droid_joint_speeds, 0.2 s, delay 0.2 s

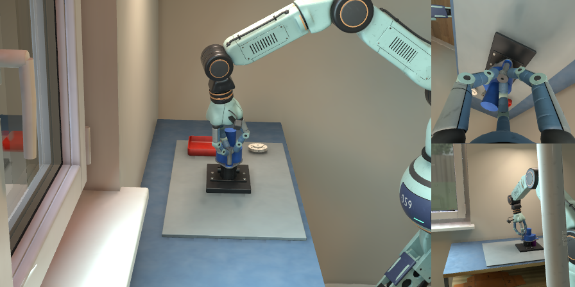R joints 14 39 71 -9 71 17, 518 -182 126, -22 -14 -97, 87 -48 -13, 17, tips 0 -17 146, 15 8 146, -13 9 146. Torso joints 241. Base. Camera 1174 1484 781, -33 -88 -34, -94 34 3

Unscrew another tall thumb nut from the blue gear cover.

[-0.08, -0.35, 0.67, -0.32, -0.78, -1.80, 0.99, 0.000, 0.000, 0.000, 0.000, 0.000, 0.000, 0.000, 0.000, 0.000, 0.000, 0.000, 0.000, 0.00]
